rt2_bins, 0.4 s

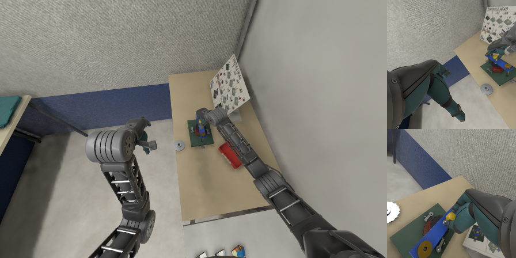R 619 -117 151, 0 0 -100, 95 32 1, 6, tips 15 35 122, 15 67 125, 7 45 63, -10 43 55. L 451 140 380, 0 0 -100, -100 0 0, 96, tips 15 12 123, 21 -106 124, 4 -106 125, -13 -107 122. Base. Head -9 63. Camera 222 -9 849, 45 -7 -89, -15 -99 0

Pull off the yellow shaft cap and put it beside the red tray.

0 128 128 134 128 128 128 255 128 128 128 128 128 128 128 128 128 128 128 128 128 128 128 128 128 128 0 128 128 128 128 128 128 128 128 128 128 128 128 128 128 128 128 128
